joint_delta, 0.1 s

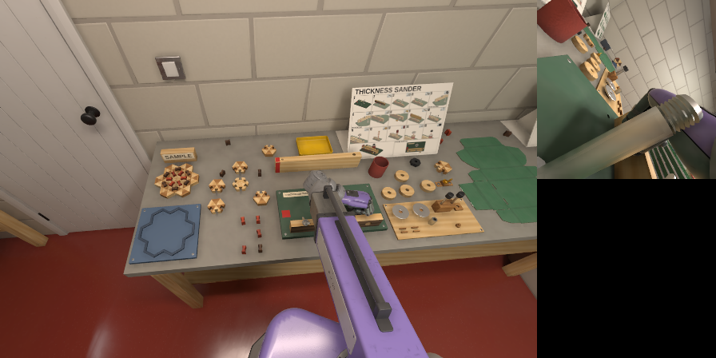R joints -23 70 84 -61 -100 96, 551 16 47, -18 -53 -83, 33 -83 46, 0, tips 15 34 122, 16 63 122, 7 33 79, -9 30 71, -17 31 63. Torso joints 697. Base. Camera 26 197 829, 57 20 -80, 33 -94 0

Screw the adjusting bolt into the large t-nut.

R501499500500501500500t500500499i500499500m500499497r500500498l500500498 B500500500
